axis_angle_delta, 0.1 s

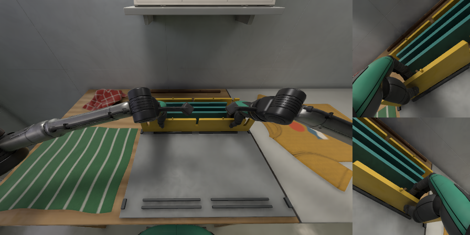R 513 -221 844, 8 1 -100, 100 -1 8, 4, tips 16 36 124, 23 54 125, 5 55 125, -10 43 56, -22 42 51. L 510 57 846, 7 0 -100, -100 3 -7, 4, tips 17 -36 124, 23 -55 126, 9 -55 125, -10 -43 56, -22 -42 51. Base. Head 0 31. Camera 194 0 1198, 70 0 -71, 0 -100 0

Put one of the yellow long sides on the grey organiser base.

right position: 0.0 0.0 -0.4; rotation: -0.68 -0.07 -0.73 0.7; gripper: 0.0; thumb: 0.3 2.9 -1.3; index: -0.2 -1.4 -0.6; middle: 0.0 -1.5 -0.9; ring: 0.0 0.0 0.0; little: 0.0 0.0 0.0
left position: 0.0 0.0 -0.5; rotation: 0.73 -0.59 0.34 0.3; gripper: 0.0; thumb: 0.4 -3.0 -1.4; index: -0.3 1.7 -0.7; middle: -0.4 1.5 -0.8; ring: 0.0 0.0 0.0; little: 0.0 0.0 0.0
base: 0.0 0.0 0.0
head: 0.0 -0.1
